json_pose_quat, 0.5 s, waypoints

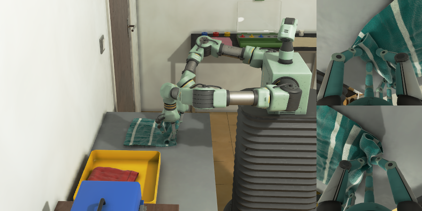R 544 -83 822, 24 -1 -97, -97 3 -24, 6, tips 0 -12 146, 9 5 147, -9 6 147. L 560 66 838, 0 0 -100, 99 -14 0, 39, tips 0 27 147, 24 -14 147, -24 -14 147. Base. Camera 445 1838 1891, 9 -89 -45, -100 -8 -2
{"right": {"position": [0.544, -0.083, 0.822], "rotation": [0.083, -0.690, 0.714, -0.088], "gripper": 0.006, "thumb": [0.000, -0.012, 0.146], "index": [0.009, 0.005, 0.147], "middle": [-0.009, 0.006, 0.147]}, "left": {"position": [0.560, 0.066, 0.838], "rotation": [0.001, -0.756, -0.655, -0.001], "gripper": 0.039, "thumb": [0.000, 0.027, 0.147], "index": [0.024, -0.014, 0.147], "middle": [-0.024, -0.014, 0.147]}, "base": [0.000, 0.000, 0.000]}

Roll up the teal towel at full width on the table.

{"right": {"gripper": 0.034, "thumb": [0.000, 0.017, 0.127], "index": [-0.025, -0.014, 0.114], "middle": [0.026, -0.014, 0.115]}, "left": {"position": [0.560, 0.065, 0.827], "thumb": [0.000, 0.028, 0.147]}}
